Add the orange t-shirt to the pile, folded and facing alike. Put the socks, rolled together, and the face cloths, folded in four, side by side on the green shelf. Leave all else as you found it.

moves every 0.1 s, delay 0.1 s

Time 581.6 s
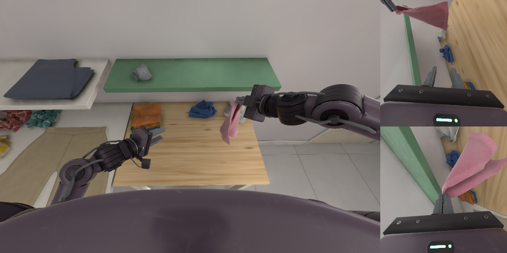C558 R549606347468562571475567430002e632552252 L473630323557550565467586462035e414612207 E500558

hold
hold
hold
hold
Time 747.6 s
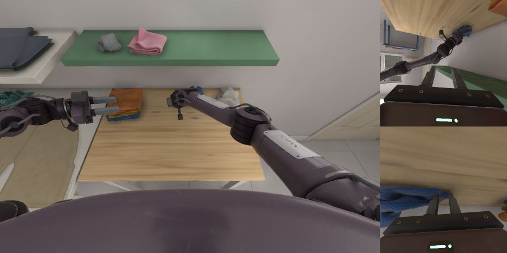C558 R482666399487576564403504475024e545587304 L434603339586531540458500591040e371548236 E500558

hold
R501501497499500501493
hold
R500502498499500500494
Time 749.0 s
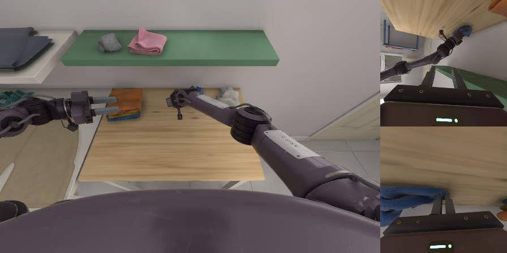C558 R481665399487576564403504475007e545587304 L434603339586531540458500591040e371548236 E500558

R503485494
R503481492
R502478490
R503477487501496498500
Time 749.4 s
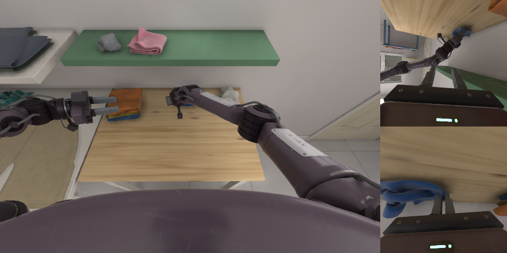C558 R482659396487576563403504475007e551586305 L434603339586531540458500591040e371548236 E500558

R505478484502493495500
R510480480503491493500
R514481477504490493500e530491503
R518481475504489493500
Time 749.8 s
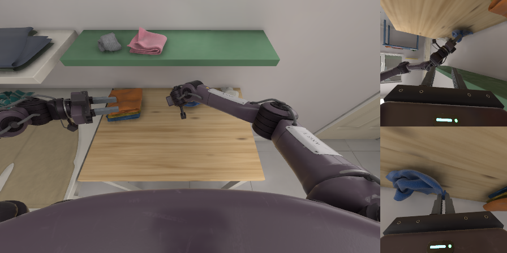C558 R485650388486575565407513465006e562584306 L434603339586531540458500591040e371547236 E500558

R521480474503489493500
R522481475503489492500
R521481478504488492500
R520482481505488492500
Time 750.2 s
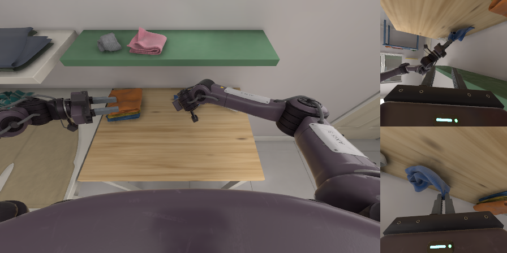C558 R493642378483573566417525451006e577580306 L434603339586531540458500591040e371547236 E500558

R519482483506488491500
R518483484506488491500
R518481485505488492500e523482495
R519482485505488492500e523480494
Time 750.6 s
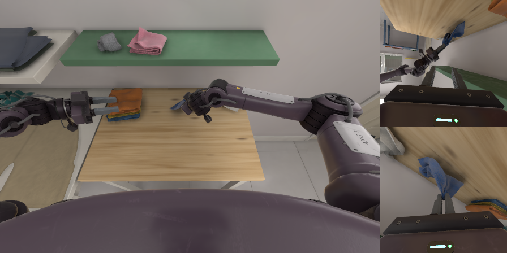C558 R501634370480569569431540440006e589574304 L434603339586531540458500591040e371548236 E500558

R519482485506488491500
R518483485506488491500
R518483487506488492500
R518484488506488493500
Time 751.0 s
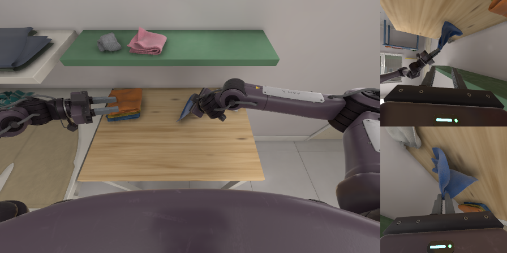C558 R509626364476566571449554433006e600566300 L434603339586531540458500591040e371548236 E500558

R518486489505489492500
R517486490505489492500
R516487491505489493500
R516488493505490493500
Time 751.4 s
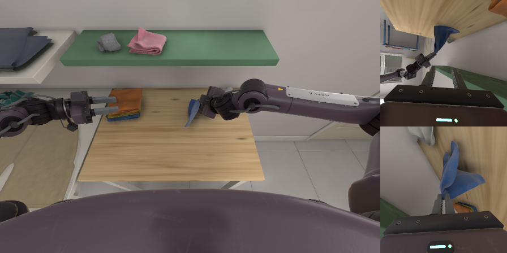C558 R516620360471564571468564430006e610560293 L434603339586531540458500591040e371548236 E500558

R515489494505490493500
R514490494505491494500
R513490496505492495500
R512492497504492495500
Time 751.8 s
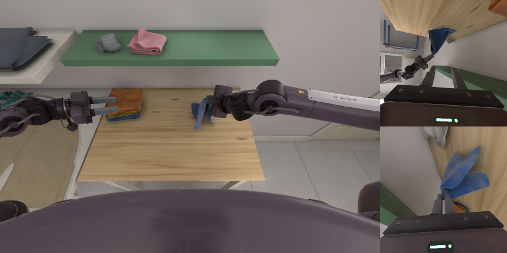C558 R522615358467561572485571432006e617557285 L434603339586531540458500591040e371548236 E500558

R511493497503492495500e508493488
R510494498503494495500e507494491
R509495499503495496500e505496492
hold
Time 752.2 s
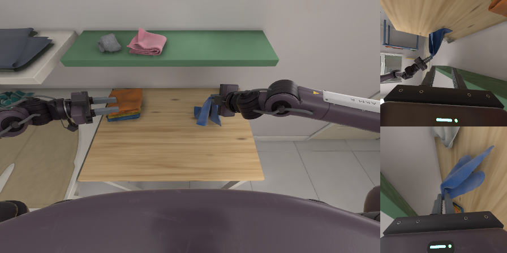C558 R526613357464561571497575434006e621555279 L434603339586531540458500591040e371548236 E500558

hold
hold
R501499499
hold
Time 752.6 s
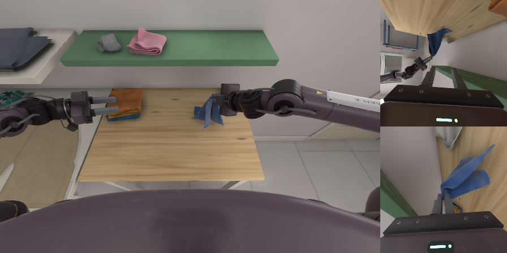C558 R527612357463560571499576435006e622554278 L434603339586531540458500591040e371548236 E500558

hold
hold
R501498499 L501498499
R501494499e500495501 L501494499e500497502
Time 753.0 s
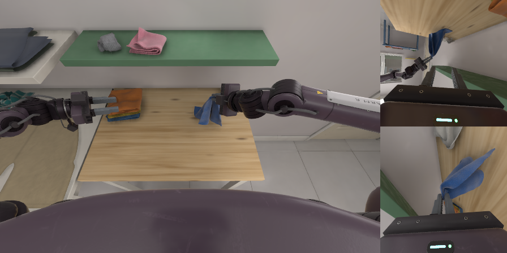C558 R527612357463560571499576435006e622554278 L434603339586531540458500591040e371548236 E500558

R501489499e500489501 L501488499e500491502
R501483498e499483501 L501483498e500484503
R501478498e499479501 L501478498e500480503
R501473499e499476501 L501474499e500478502
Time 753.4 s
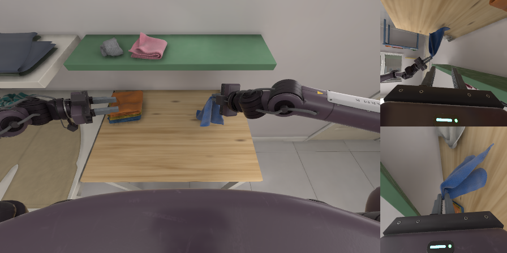C558 R527612357463560571499576435006e623556278 L434603339586531540458500591040e371549236 E500558

R500472499e499476501 L501471499e500478501
R500474499e499477501 L501473499e500478501
R501475499e500477501 L500475499e500479502
R501477499e500477501 L500477499e500479502
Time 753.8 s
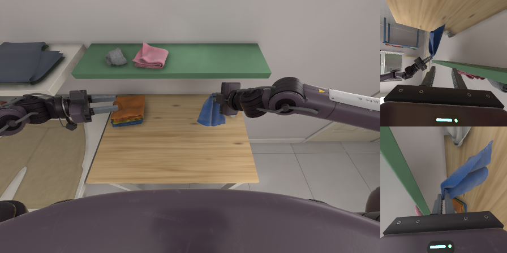C558 R527611357463560571499576435006e622555278 L434601339586531540458500591040e371549236 E500558

R501478499e499478501 L501478499e500479503
R501477499e499478501 L501478498e500479503
R501476499e500478501 L501476498e500479502
R501478499e499478501 L501477499e500480502
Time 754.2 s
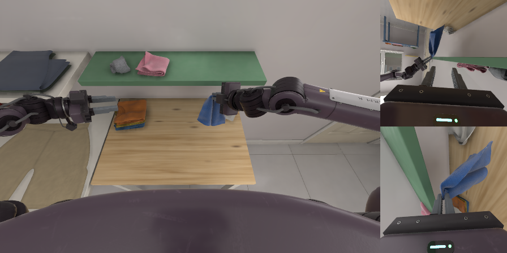C558 R527611357463560571499576435006e623555278 L434601339586531540458500591040e371549236 E500558

R501478498e499478501 L501477499e500480503
R501477499e499478501 L501477499e500480503
R501477499e499478501 L501478498e500480503
R501479499e499479501 L501479498e500480503
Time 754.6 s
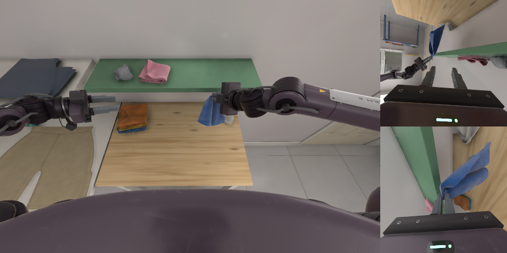C558 R527611357464560571499576435006e623555278 L434601339586531540458500591040e371549236 E500558

R500483499e499480501 L501483499e500481505
R501488499e499485501 L501488499e500486504
hold
hold
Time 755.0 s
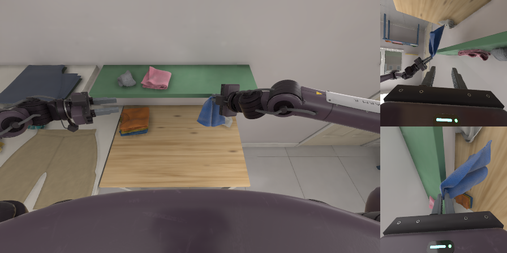C558 R527613357463560571499576435006e622555278 L434604339586531540458500591040e371549236 E500558

hold
hold
R500498498
hold
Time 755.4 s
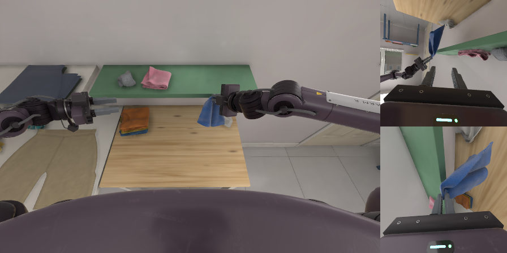C558 R527613357463560571499576435006e622555278 L434603339586531540458500591040e371548236 E500558

hold
hold
hold
hold
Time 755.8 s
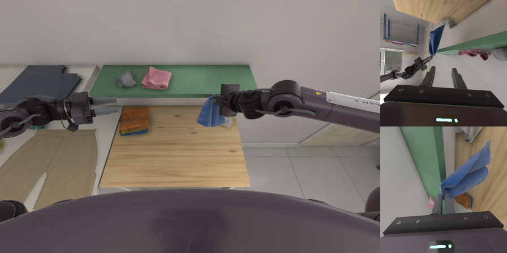C558 R527613357463560571499576435006e622555278 L434603339586531540458500591040e371548236 E500558

hold
hold
hold
hold
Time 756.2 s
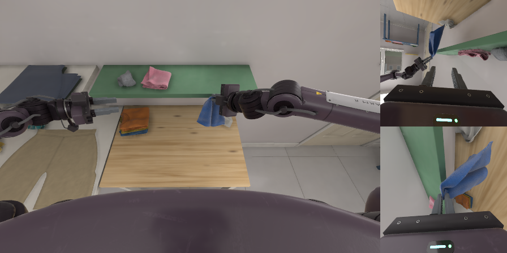C558 R527613357463560571499576435006e622555278 L434603339586531540458500591040e371548236 E500558

hold
hold
hold
hold
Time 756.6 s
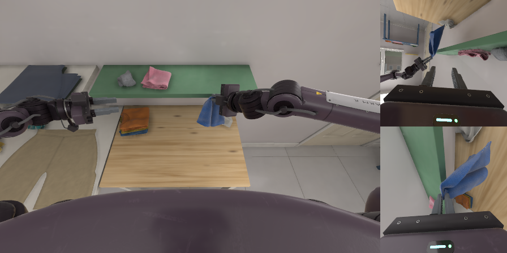C558 R527613357463560571499576435006e622555278 L434603339586531540458500591040e371548236 E500558

hold
hold
hold
hold
hold
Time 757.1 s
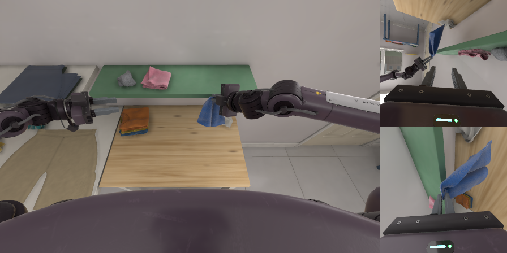C558 R527613357463560571499576435006e622555278 L434603339586531540458500591040e371548236 E500558

hold
hold
hold
L507506500500502500500
L513513501500503499500
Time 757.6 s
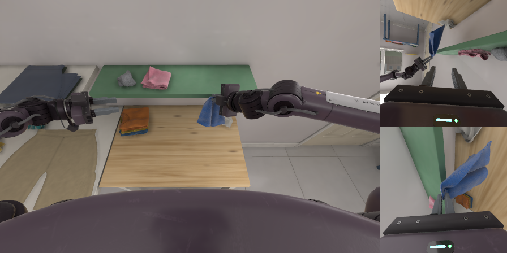C558 R527613357463560571499576435006e622555278 L434604339586531540458500591040e371548236 E500558

L517518503500504498500
L519522504501504498500
L522525504501505498500
L524527504501505499500
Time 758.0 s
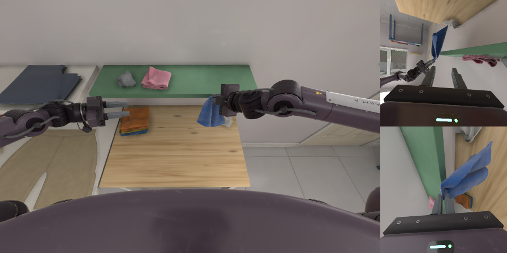C558 R527613357464560571499576435006e622555278 L442613341590528534464501593040e371554243 E500558

L526528505501506498500
L527530505500506498500
L527531505500506498500
L527531505501506498500
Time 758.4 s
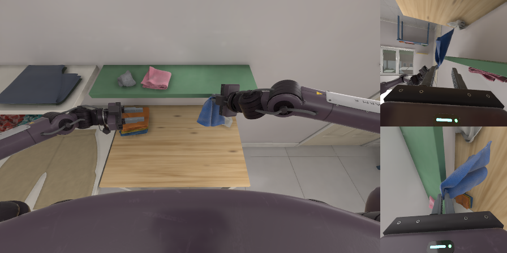C558 R527613357463560571499576435006e622555278 L453626344593525525473501596040e373565255 E500558

L527531505501506498500
L527531505501506498500
L526529505501505498500
L524528504501505498500
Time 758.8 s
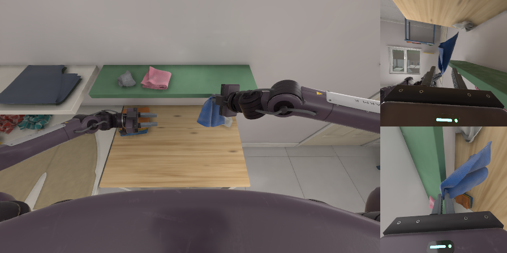C558 R527613357463560571499576435006e622555277 L465640346596521517483501599040e380576267 E500558

L522525504500505499500
L520522504500505499500
L517519503501504499500
L514515502501503499500
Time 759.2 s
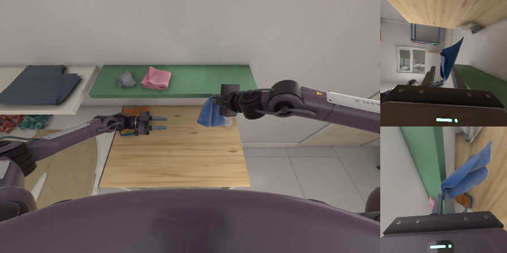C558 R527613357463560571499576435006e622555277 L474651348598518509491501600040e390585277 E500558

L507508500
L502502499
hold
hold
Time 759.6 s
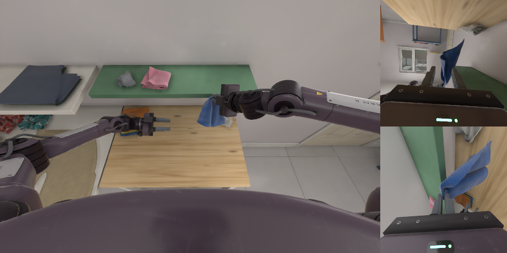C558 R527613357463560571499576435006e622555277 L476655349598517507493500600040e394588280 E500558

hold
hold
L500499499
L499499499
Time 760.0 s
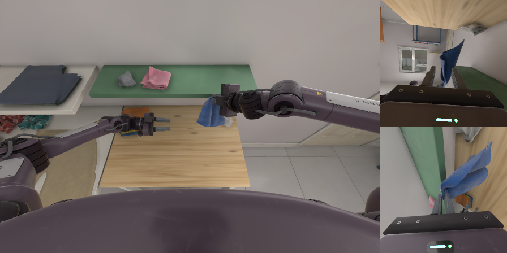C558 R527613357463560571499576435006e622555277 L476655349598518507492500600040e394588280 E500558

hold
hold
hold
hold
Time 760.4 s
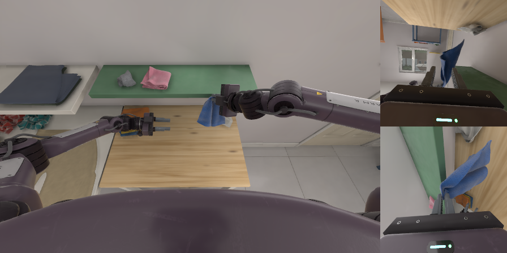C558 R527613357463560571499576435006e622555277 L476655349598518507492500600040e394588280 E500558

L505499500500501499494
L510498501
L514497502500502499500
L516497502500502498500
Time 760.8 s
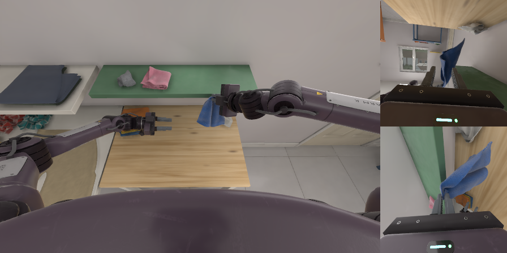C558 R527613357463560571499576435006e622555277 L479654350598517506494500600034e396589281 E500558

L518497502500502498500
L519497502500503498500
L521497502500503498500
L522497502500503497500
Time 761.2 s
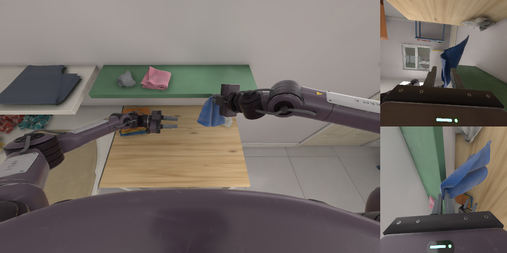C558 R527613357463560571499576435006e622555277 L487654351599513502498500600034e400591285 E500558

L523497502500503497500
L524497501500504497500
L524498500500504497500
L523499499500503498500
